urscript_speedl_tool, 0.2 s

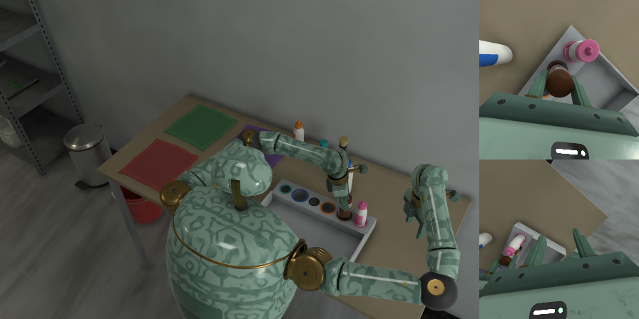R 434 1138 841, 0 100 0, 23 0 -97, 52. L 272 1256 1050, 25 97 -2, -13 1 -99, 43. Base. Camera 1379, -6 70 72, 100 8 0

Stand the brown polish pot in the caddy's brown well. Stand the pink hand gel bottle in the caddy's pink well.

speedl(in_tool([0.000, 0.000, 0.000, 0.00, 0.00, 0.00]), a=5) # right
rq_move(134) # right
speedl(in_tool([-0.005, -0.002, 0.027, 0.00, 0.00, 0.00]), a=5) # left
rq_move(164) # left
set_base([0.000, 0.000, 0.00])
